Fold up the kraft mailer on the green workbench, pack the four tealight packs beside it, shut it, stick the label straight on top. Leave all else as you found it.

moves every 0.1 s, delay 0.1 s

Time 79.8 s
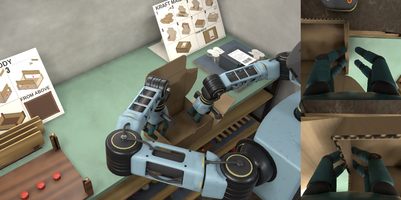C543 R546744484482596521423500437000t518494630i519506630m481504631r481492630e629685494 L503727448500600500423500436017t519517631i519484631m481483631r481517631e481662375

L500510499
L499511498i500499501
L499512498i500499501
L498512497
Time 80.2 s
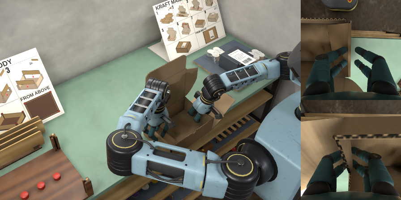C543 R546744484482596521423500437000t518494630i519506630m481504631r481492630e629685494 L503729448500600500423500436017t519517631i519484630m481483630r481517631e481663375

hold
Lm500500501
Rt501526483i500463471m500461466r500541464
Li500500501
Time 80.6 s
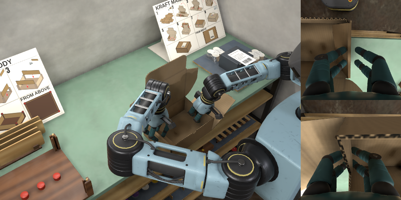C543 R547744484482596521423500437000t518494630i519506630m481504631r481492630e629685494 L503730448500600501423501436018t519517631i519482630m481482630r481517631e481663375

Li500501501m500502501
Li500502501
Li500503500m500504500
L500501499t500505500i500498500m500499500r500505500
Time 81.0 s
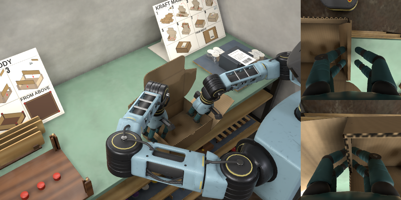C543 R546744484482596521423500436000t518494630i519507630m481504631r481492630e629685494 L503731447500600500423500436020t519517631i519480632m481480632r481517631e481664375

L502497500t500514500i500487499m500488499r500514500
L504493502i500485499m500486499
L504494503i500486499m500487499
L504500503i500496499m500491499
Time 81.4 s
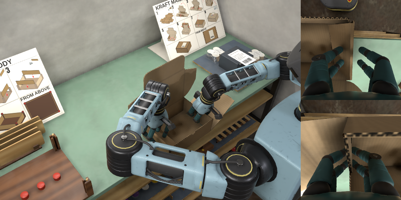C543 R546744484482596521423500436000t518494630i519507630m481504631r481492630e629685494 L503731448500600500423500436040t519528631i519471632m481472632r481527631e481663375

L503507502t500501500i500501500m500494499
L503514501i500503500m500497499
L503519501i500502500m500503500
L503524501i500501501m500505501
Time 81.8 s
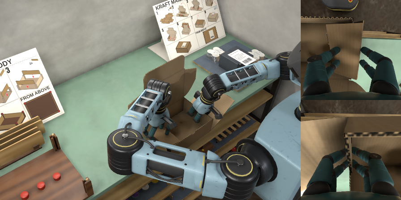C543 R546744484482596521423500436000t518495630i519507630m481504631r481492630e629685494 L504731449501600500423501436046t519531631i519468630m481463631r481531631e482664376

L502529500
L501534500i500497504m500503500
R499501501 L498501501500500500500t500501500i500494505m500501501r500501500
L499480503t500501500i500497503
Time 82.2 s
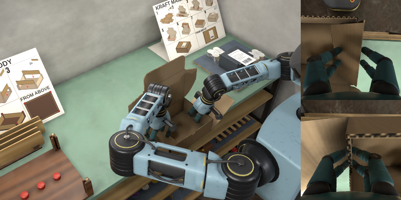C543 R546744484482596521423499436000t518495630i519507630m481504631r481492630e629685494 L505738449502600500423502436045t519531631i519470630m481467631r481531631e482667378

R501500500
Li500501500
Li500501499
Li500502499
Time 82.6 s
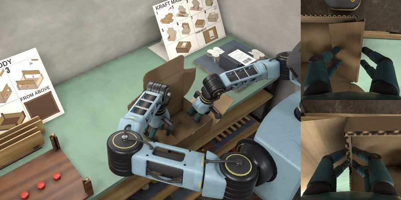C543 R546744484482596521423500436000t518495630i519507630m481504631r481492630e629685494 L505733450503600502423504436049t519532631i519467632m481468631r481532631e482665377

Rt500525484i500463470m500460465 L501499500i500501499
L503497502498500502500
L505495504497501503500
L507497505
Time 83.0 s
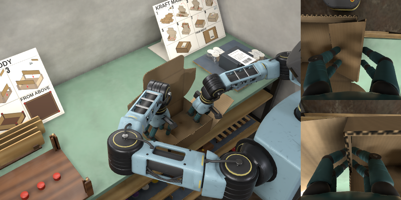C543 R546744484482596521423500436000t518494630i519507630m481504631r481492630e629685494 L505732451501600501423502436048t519532631i519468631m481468631r481532631e482665377

L507500505t500499500r500499500
L506506503
L503510501
L501513500
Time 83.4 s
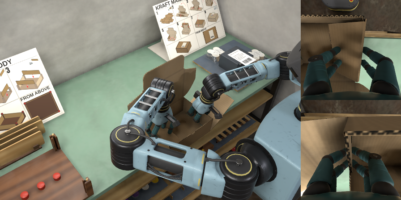C543 R546744484482596521423500436000t518494630i519507630m481504631r481492630e629685494 L507733452500600499423500436048t519532631i519468631m481468631r481533631e483665381

L501514500r500498500
L501510500t500498500
hold
Lm500500499
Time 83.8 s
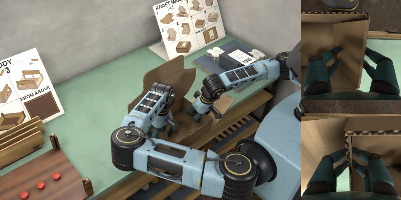C543 R546744484482596521423500436000t518494630i519507630m481504631r481492630e629685494 L507737452500600499423500436047t519532631i519468631m481468631r481532631e483667381

L501500499r500498499
hold
L501501499t500499500i500505500m500505500r500499500
L500504499i500501500
L499507498t500501500
L498510498t500499500i500502500m500501500r500498500
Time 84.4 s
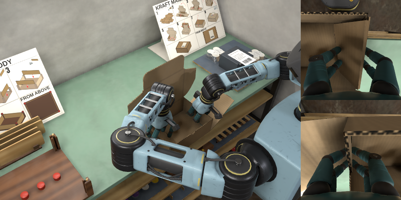C543 R546744484482596521423500436000t518494630i519507630m481504631r481492630e629685494 L507737452500600499423500437045t519532631i519470631m481471631r481532631e483667381

L498512498t500486497i500521494m500518495r500479495
L498513498t500474491i500538484m500535485r500462485
L499512498t500469487i500542476m500542477r500456477
L499510498t500480491i500527484m500528484r500467482
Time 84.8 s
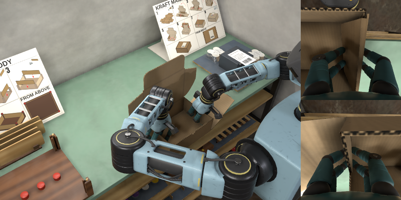C543 R546744484482596521423500437000t518494630i519507630m481504631r481492630e629685494 L506741451500600499423499436017t519520628i519486627m481486627r481519628e483669381

L499509497t500480492i500524487m500525486r500468481
L499510497
L498510496i500526484m500526484
L498511496t500481491i500527482m500527482
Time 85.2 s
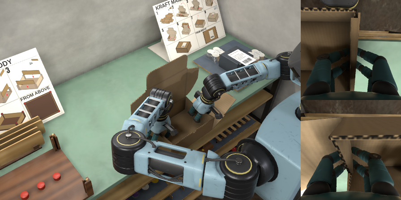C543 R547744485482596521423500437000t518494630i519507630m481504631r481492630e629685494 L506742451499600500423499436003t519512626i519494624m481493625r481512626e483669380

L497511496
L496512495
hold
L495512494
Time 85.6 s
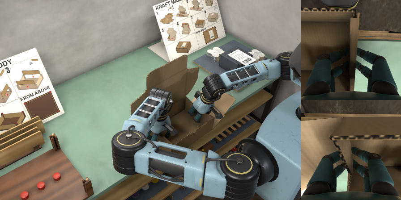C543 R547744485482596521423499437000t518494630i519507630m481504631r481492630e629685494 L506742451500600500423500437002t519512626i519493625m481493625r481512627e483669380

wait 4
Rt501524485m500460464
hold
hold
L498507497
L500502498t500486493i500522487m500522487r500476486
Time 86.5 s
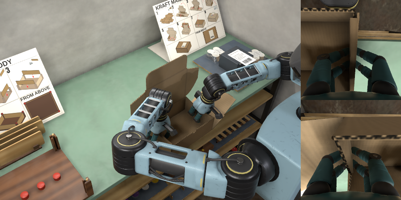C543 R547744485482596521423499437000t518494630i519507630m481504631r481492630e629685494 L505742451500600500423500437002t519512626i519493625m481493625r481512627e483669380

L500501499t500495498i500508496m500508496r500491496
Lt500501500i500499500m500499500r500501500
Lt500503500i500497500m500497500r500503500
Lt500503500i500497500m500497500r500503500
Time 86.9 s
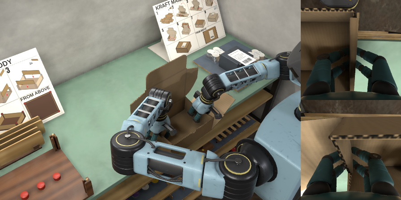C543 R546744484482596521423500436000t518494630i519507630m481504631r481492630e629685494 L505742451500600499423500436005t519513627i519492626m481492626r481513627e483669380

hold
hold
hold
hold
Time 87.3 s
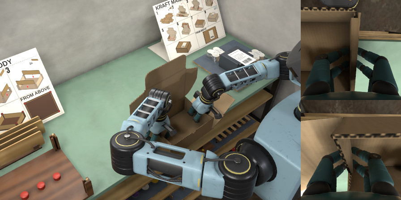C543 R546744484482596521423500436000t518494630i519507630m481504631r481492630e629685494 L505742451500600499423500436011t519516627i519489626m481489626r481516627e483669380

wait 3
Lt500505502i500492503m500492503r500505502
Lt500508503i500489504m500489504r500507503
Lt500507503i500488504m500488504r500507503
Lt500505502r500506502
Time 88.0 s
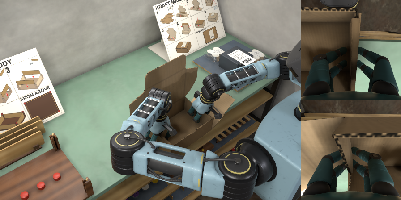C543 R546744484482596521423500436000t518494630i519507630m481504631r481492630e629685494 L505742451500600499423500436024t519522629i519482629m481482629r481521629e483669380

Li500495501m500495501
Li500497501m500497501
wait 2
L500489499t500496500i500504500m500504500r500496500
L500478498
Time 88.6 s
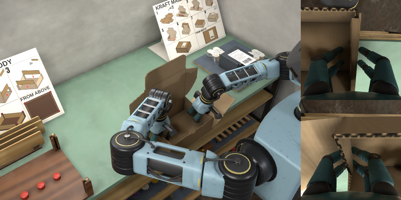C543 R546744484482596521423500436000t518494630i519507630m481504631r481492630e629685494 L505742451500600499423500436034t519525631i519475631m481475631r481525631e483669380

Rm500460463 L500470497t500496500i500504500m500505500e498486497
L500469497t500496500i500504500m500504500r500496500e498483497
L499469497t500496500i500504500m500504500r500496500e498484497
L499471498
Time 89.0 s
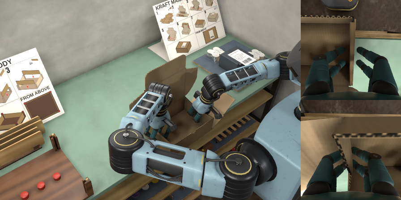C543 R546744484482596521423500437000t518494630i519507630m481504631r481492630e629685494 L505734450500600500423500437025t519520631i519479631m481480631r481521631e482665378

L499480499t500494498i500510497m500511497r500490497
L501490499t500499500i500501500m500501500r500499500
L501497499t500493498i500512496m500512496r500489496
Lt500503501i500497501m500498501r500503501
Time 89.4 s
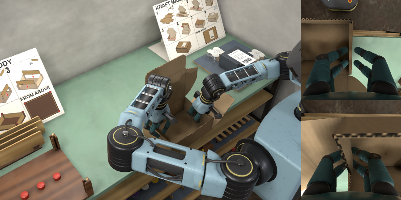C543 R546744484482596521423500436000t518494630i519507630m481504631r481492630e629685494 L504726450500600500423500436014t519515630i519485630m481486630r481515629e482661377

Lt500502502i500496502m500496502r500503502
L500500499t500504502
L495499495m500496501
L491498492
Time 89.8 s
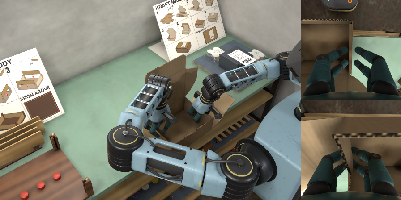C543 R546744484482596521423500436000t518494630i519507630m481504631r481492630e629685494 L504726450500600499423500437016t519517631i519484631m481485631r481516631e482661377

L492500492r500501500
L496502495
hold
hold
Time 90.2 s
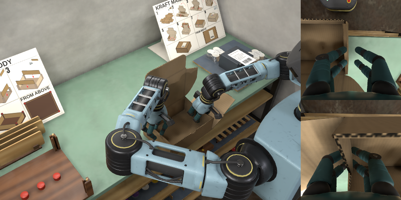C543 R546744484482596521423500436000t518494630i519507630m481504631r481492630e629685494 L502726447500600500423500437018t519517631i519483631m481483631r481517631e481661375

hold
L500501499
L500503499
L499506499
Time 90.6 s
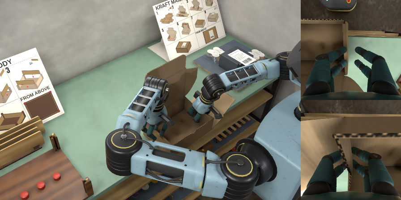C543 R546744484482596521423500436000t518494630i519507630m481504631r481492630e629685494 L502726447500600499423500437018t519517631i519483631m481483631r481517631e481662375

L499507499
L499509498
L499511498
L498514498m500499501
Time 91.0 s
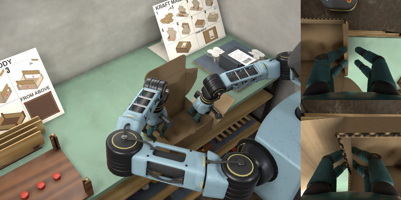C543 R546744484482596521423499437000t518494630i519507630m481504631r481492630e629685494 L502728447500600500423500437017t519517631i519484630m481484630r481517631e481662374

L498516497
Li500497502
Lm500497503
L497514497i500496503m500496503
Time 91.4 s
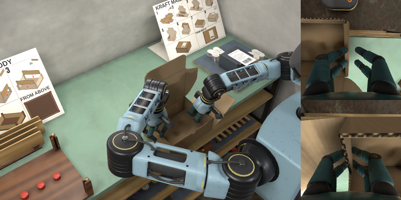C543 R547744484482596521423499437000t518494630i519507630m481504631r481492630e629685494 L502728448501600501423501437015t519517631i519485629m481485629r481517631e481663374

Li500495503
Rt500524486m500459462 Li500495504m500495504
Rt500518490i500470479m500466473r500534475 L497512497i500494504
Rt500506497i500489495m500487493r500513494 L497503498i500493504m500494504
Rt500499500i500501500m500501500r500499500 L499494499498501501500i500493504
Rt500497500i500503500m500503500r500497500 L505493504m500494503
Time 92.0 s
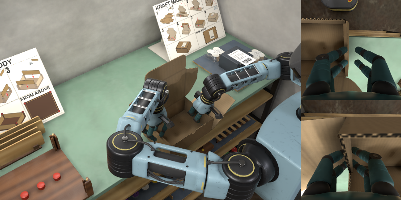C543 R546744484482596521423499437000t518493630i519507630m481505631r481491631e629685494 L502728447501600501423501437017t519517631i519484631m481483631r481517631e481663374

Rt500496500i500505500m500505500r500495500 L511495508i500495502
Rt500489500i500512500m500515499r500489500 L511504507i500501499m500501499
Rt500489500i500510500m500513499 L507514503i500503498m500503498
Rt500493501i500506501m500509500r500495501 L503522500i500504498
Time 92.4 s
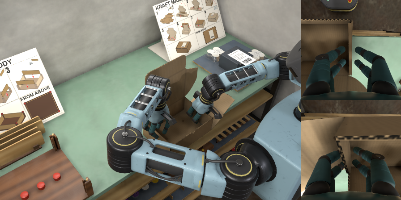C543 R546745485482596521423500437014t518485630i519515630m481514631r481484631e629685494 L504728450500600500422500437021t519517631i519480633m481480633r481517631e482662377

Rm500503500r500499500 L501523499t500494500i500509499m500509499r500495500
Rt501498501 L500516499i500507499m500507499
L500508499t500494500i500506500m500506500r500495500
Lt500494500i500501500m500501500r500495500
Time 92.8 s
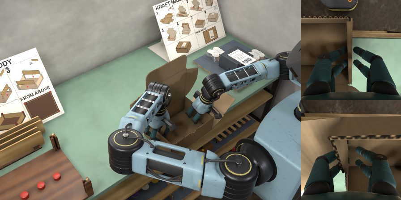C543 R546744484482596521423500437021t519482631i519519631m481519631r481481631e629685494 L504735450500600500422500437010t519512631i519486632m481486632r481513631e482665378

Lt500494500r500495500
Lt500499499i500500499m500500499r500495500
Rt500497501 Lr500497500
Lt500487494i500520491m500520491r500484492
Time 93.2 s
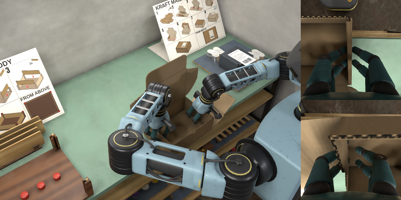C543 R546744484482596521423500437021t519481631i519519631m481519631r481481631e629685494 L504735450500600500422500437008t519509631i519485632m481485632r481509631e482666378

Lt500476487i500535479m500535479r500470480
Lt500470481i500544467m500543467r500461467
R501499500499500500500t500491501i500506500m500506500r500494500
R503490500494500495500t500489501i500507500m500507500r500493500 Lt500472481i500542468m500542468
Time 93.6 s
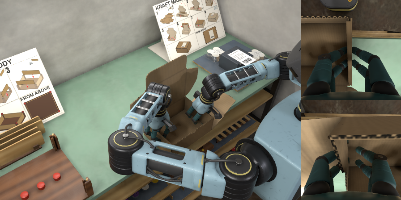C543 R546744484482596521423500437022t519481631i519519631m481520631r481481631e629685494 L504735450500600500422500437003t519507630i519488631m481488631r481507630e482666378

R505479500488501489500t500488501 Lr500462469
R506467500484501486500t500493500
R507459500484500487500t500501499m500501500
R508450501489500492500t500504499
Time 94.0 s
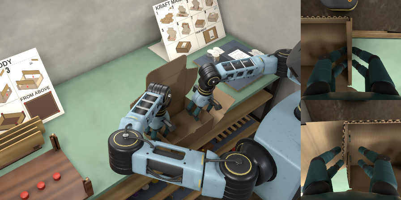C543 R548739484492599510422500437040t519470632i519525631m481526631r481474631e627682494 L504735450500600500422500437003t519507630i519488631m481488631r481507630e482666378

R510446503493500498500
R515456509493499507500
R521473514490498515500
R525488519488498520500
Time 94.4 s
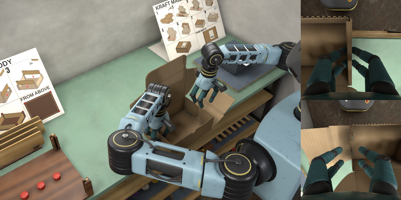C543 R551721485496600498422496437036t519473631i519526631m481526631r481474631e629676496 L504735450500600500422500437003t519507630i519488631m481488631r481507630e482666378

R526495520487498521500
R526498520487498521500
R525499519487498522500
R524500519487499522500
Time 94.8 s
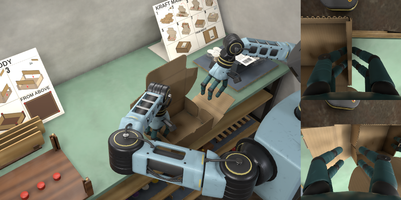C543 R560718493469593481430464438036t519473631i519526631m481526631r481474631e650678496 L504735450500600500422500437003t519507630i519488631m481488631r481507630e482666378

R524499519487499522500
R524500519487499522500
R525500519488498522500
R526502520488498522500
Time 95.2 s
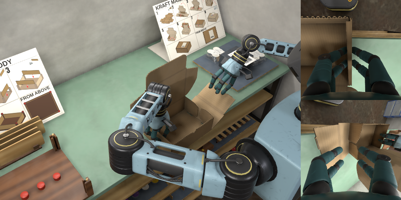C543 R568718499446577466445437446036t519473631i519526631m481526631r481474631e668678490 L504735450500600500422500437003t519507630i519488631m481489631r481507630e482666378

R528505523488498521500
R533514527490499518500 Lt500473482r500462468
R536525529493499513500
R530539523496500508500
